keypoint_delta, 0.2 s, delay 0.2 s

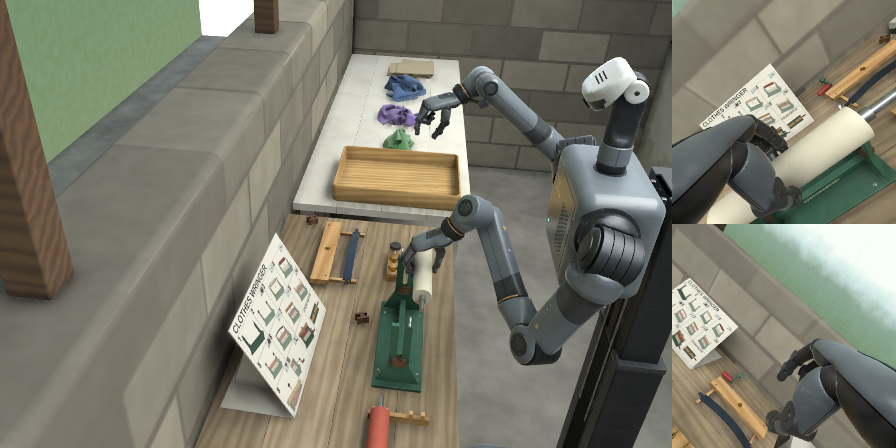R 289 751 1723, -29 96 -2, -95 -30 -8, 25, tips 17 18 123, 26 75 125, 6 44 75, -13 40 67. L 253 964 1324, 0 100 -1, 99 0 -14, 41, tips 17 -18 124, 26 -75 125, 6 -76 125, -15 -76 121. Base. Camera 1225, 1 53 85, 100 -2 0

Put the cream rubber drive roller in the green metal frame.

R499499497496499501504502501t500500500i500501500m500500500r500500499 L452511482486500504515500500t504461487i498523494m500513496r500506499 B500500500
